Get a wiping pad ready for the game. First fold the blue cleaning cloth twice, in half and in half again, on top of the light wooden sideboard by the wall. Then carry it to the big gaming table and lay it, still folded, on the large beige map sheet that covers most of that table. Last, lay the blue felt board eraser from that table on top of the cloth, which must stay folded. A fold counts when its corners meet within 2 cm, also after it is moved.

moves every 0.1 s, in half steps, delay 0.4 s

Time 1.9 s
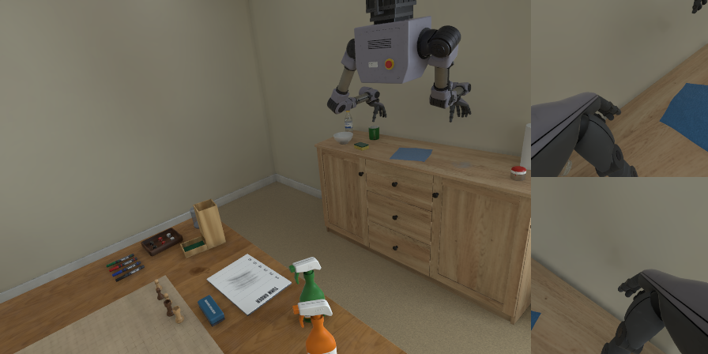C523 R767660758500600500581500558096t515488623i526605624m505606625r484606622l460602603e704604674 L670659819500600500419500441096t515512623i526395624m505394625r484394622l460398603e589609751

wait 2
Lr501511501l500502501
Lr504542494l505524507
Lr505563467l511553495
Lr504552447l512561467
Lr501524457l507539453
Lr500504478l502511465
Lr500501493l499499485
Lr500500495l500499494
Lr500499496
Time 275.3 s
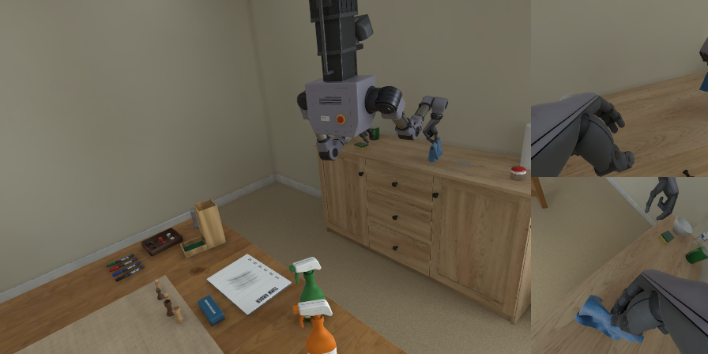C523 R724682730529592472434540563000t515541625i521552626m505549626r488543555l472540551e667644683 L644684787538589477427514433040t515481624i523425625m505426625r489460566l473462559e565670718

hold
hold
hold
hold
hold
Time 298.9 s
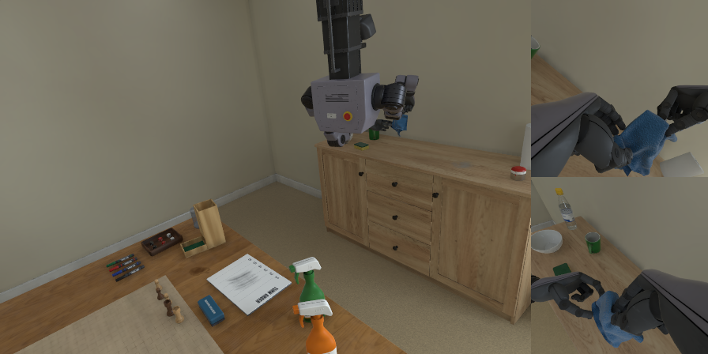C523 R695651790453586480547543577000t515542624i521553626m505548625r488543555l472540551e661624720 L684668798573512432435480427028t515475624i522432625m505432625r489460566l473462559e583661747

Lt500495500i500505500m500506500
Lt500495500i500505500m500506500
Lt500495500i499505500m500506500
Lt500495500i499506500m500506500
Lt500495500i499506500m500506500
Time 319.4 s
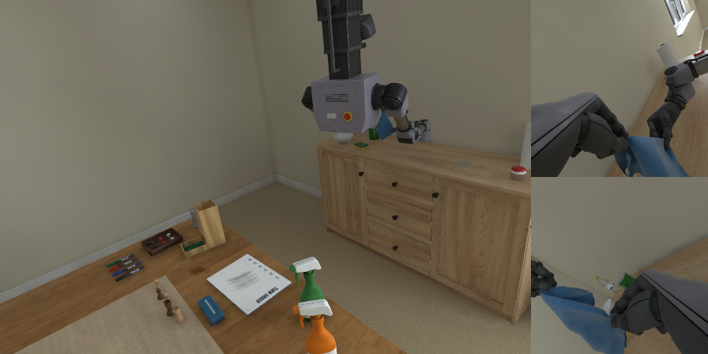C523 R686677797411497546545515588000t513539625i521551626m505550626r489540560l473537555e669652691 L675642808525597499403525502000t514462625i521450626m505451626r488457556l472460551e604644754

Rr500501499
R507498493497500490500r500501499l500501499 L496510500492492499500
R515496483492502477500r500501499l500501499 L494520501484482499500
R520494478490502471500 L492526501480478500500
R520492478488502471500 L490528501478476500500
R520490480488504471500 L492526501478476498500
R518492479491504469500 L492528501478476498500
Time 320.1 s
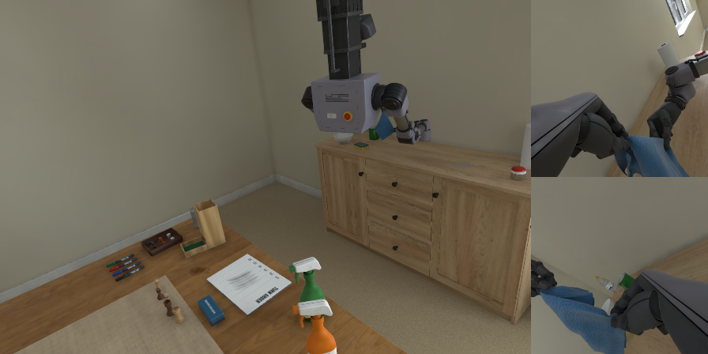C523 R687677796411500546546514588000t513539625i521551626m505550626r488542556l472539551e669653691 L675643808525597497403525500000t514462625i521450626m505451626r488457556l472460551e603644754

R516492477491502469500 L492530501478476498500
R518490479488502471500 L492530499478476498500
R516490481488502471500 L492532499478476498500
R513490483490502471500 L492540497478476498500
R511492483490502471500 L494544498478476498500
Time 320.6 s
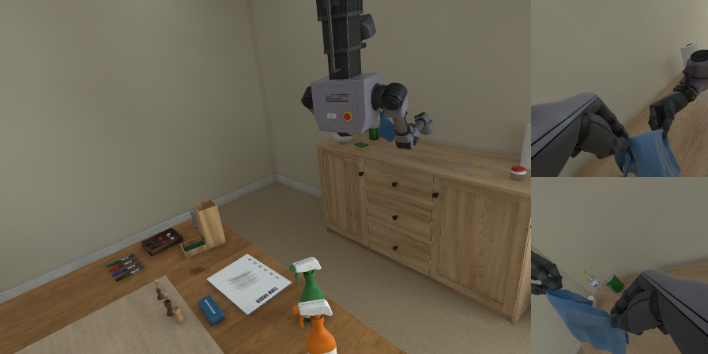C523 R692676791416526547551510585000t513539625i521551626m505550625r488543556l472540551e665658686 L673649808528595485406524476000t514462625i521450626m505451626r488457556l472460551e599649752

R511490483489504469500 L494546498478476498500
R511490485488502471500 L496546498478476498500
R511488485488502471500 L494546496478476498500
R511488485490502471500 L496544496478478498500
R509490487490502473500 L496542496480480500500
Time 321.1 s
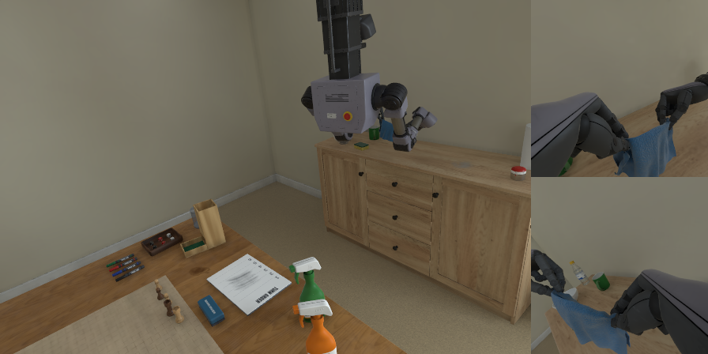C523 R697675785429555545555503583000t513539625i521551626m505550625r488543556l472540551e661660685 L671660807535589471415517449000t514461625i521450626m505451626r488457556l472460551e594655748

R505496490494502481500 L496526498488486501500
L500510500496494500500
R500500500 Lm500518489
hold
hold
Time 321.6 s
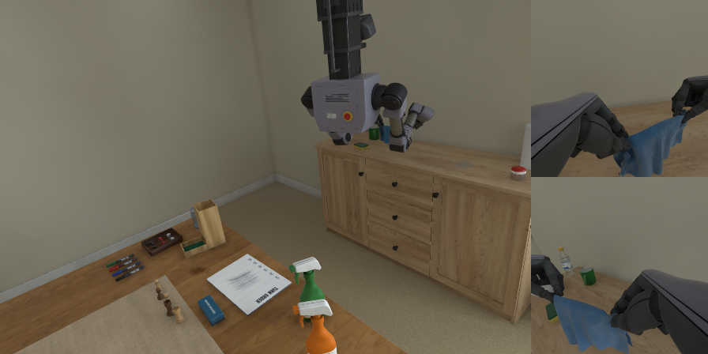C523 R700673780448575540557496582000t513539625i521551626m505550625r488543556l472540551e655660687 L670671806543582462428505431000t515461625i521450626m505451626r488457556l472460551e590659743

hold
hold
L498498498
hold
hold
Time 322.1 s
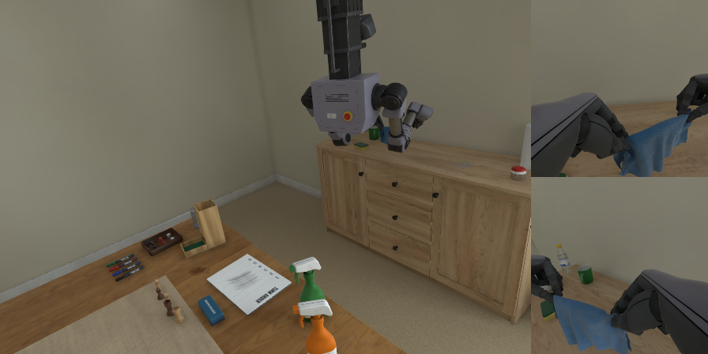C523 R701672780451577540558495581000t513539625i521551626m505550625r488543556l472540551e654660688 L670672806544581462430504429000t515461625i521450626m505451626r488457556l472460551e590660742

hold
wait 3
R498502498498500502500 L498502498498500502500
R489514485487498507500 L487516487489500509500
R476528470477498512500 L474530474479500516500
R469538459473500516500 L467538465474498520500
